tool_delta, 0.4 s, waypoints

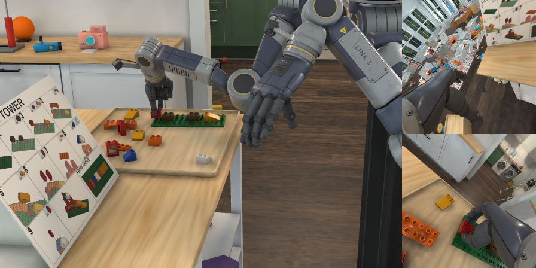R -161 571 1722, 0 100 0, 10 0 99, 25, tips 15 26 124, 24 66 126, 6 67 125, -10 43 56, -22 41 51. L 114 385 1020, 0 100 0, 78 1 62, 96, tips 15 12 123, 21 -106 124, 4 -106 125, -13 -107 122, -28 -104 102. Base. Camera 617, -1 36 93, 100 4 0

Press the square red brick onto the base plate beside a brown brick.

R498501502500501503485t505538483i497479492m500483493r500499500l501499500 L500500500
